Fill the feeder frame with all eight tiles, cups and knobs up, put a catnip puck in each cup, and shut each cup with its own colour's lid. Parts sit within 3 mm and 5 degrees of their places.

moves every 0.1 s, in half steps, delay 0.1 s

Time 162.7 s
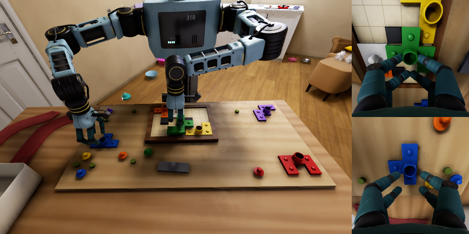C542 R419615351496600500498500400038t519473631i519527631m481527631r481473631e388547419 L497612369496600501498501400024t519520631i519479631m481493627r481506627e573544384

R505522503 L502514502
R502522502 L502518502498496500500
R502518502 L502520502
R502512502 L502518502
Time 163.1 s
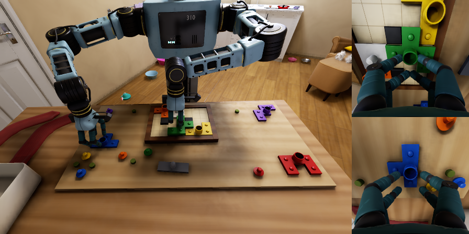C542 R419618351496600500499500400038t519473631i519527631m481527631r481473631e389548419 L497614369497600501500501400024t519520631i519479631m481493627r481506627e573545384

hold
hold
L502500502
hold
hold
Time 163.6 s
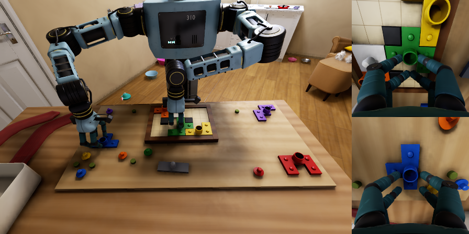C542 R419620351496600500499500400038t519473631i519527631m481527631r481473631e389549419 L497617369496600500501500400024t519520631i519479631m481493627r481506627e573546384

Rt500512500i500489500m500489500r500512500 Lt500495498i500509497m500501499r500498499
R500498502500502500500 Lt500501500i500501500m500499500r500499500
Rt500502500i500498500m500498500r500502500 Lt500502500i500498500m500498500r500502500
Rt500503498i500494498m500496498r500504498 L502500502500502500500t500504500i500496500m500496500r500505500
R502500502t500507496i500487495m500491496r500509496 Lt500507500i500492500m500488502r500514502
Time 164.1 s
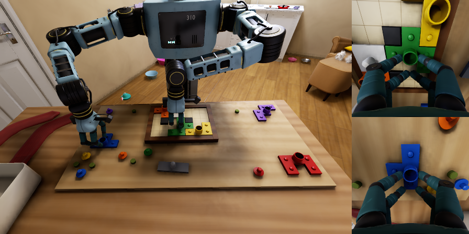C542 R419620351496600500499500400027t519479632i519522632m481519631r481482631e389549419 L497617369497600500501500400028t519522631i519478631m481492627r481507627e572546384

R502500502500502500500t500510496i500484494m500487495r500513495 L502498502m500486503r500516503
L502480502t500502500i500498500m500487503r500514503e502488500
R503494504t500511497i500483495m500493498r500507498 L506462501500498502500m500491502r500509502e508476499
R502472502t500507498i500488497m500501501r500499501 L521454493r500505501
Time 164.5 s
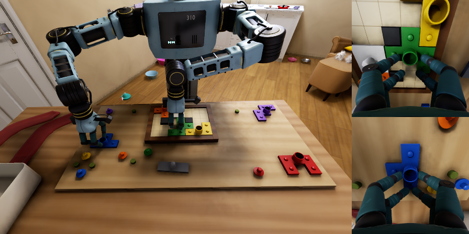C542 R419620351496600501498500400025t519480630i519521630m481508626r481492626e389548419 L497615369497600500500500400040t519528631i519472631m481478630r481523630e573545384

R505446503t500504500i500493499m500506503r500493503 L544462484m500497501r500503501
R517424508498510500500i500492498 L580474468
R539418517498526500500 L613486454
R581434529500544500500t500506498i500490497m500501500r500500499 L636492444m500499500r500501500
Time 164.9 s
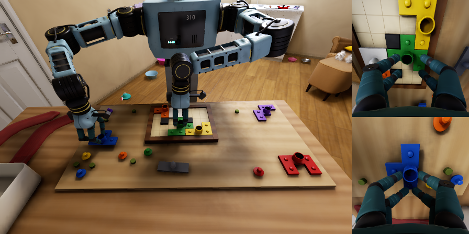C542 R420612352496600500495500400026t519479631i519521631m481512629r481487629e388546420 L505609365496600500501500400038t519527631i519472631m481474631r481526631e583542385

R619456540502558500500t500508498i500489497m500498499r500503499e518488467 L643496441
R646478548502566500500t500509497i500487496m500496498r500505498 L647498441
R657490553500570502500t500509497i500485495m500495498r500505498 L647500439
R663496556500570500500t500510497i500483494m500494498r500505498 L647500439500502498500
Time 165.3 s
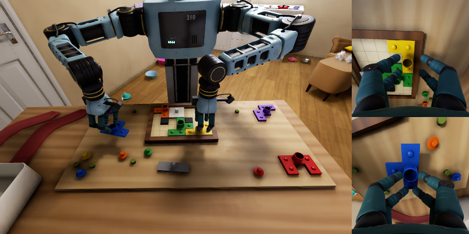C542 R436605357496600501468500405025t519480631i519521631m481511628r481489628e390545416 L526609356495600500501500400038t519527631i519473631m481473631r481527631e596541390

R668498557500570500500r500504498 L645500439
R669500555500572498500i500482494r500503499 L645500441
R669500553500572498500 L647498441
R669500553500572498500 L647498441e536494529
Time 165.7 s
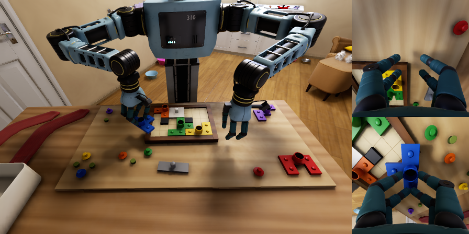C542 R467604367496600502429499429024t519480631i519521631m481507627r481493626e403548401 L553609345495600501500501400038t519527631i519473631m481473631r481527631e610542399

R669500551502570498500 L645498439
R669500551502570498500 L641498442
R662500548500568498500 L635500442
R648500544500562500500 L622504450
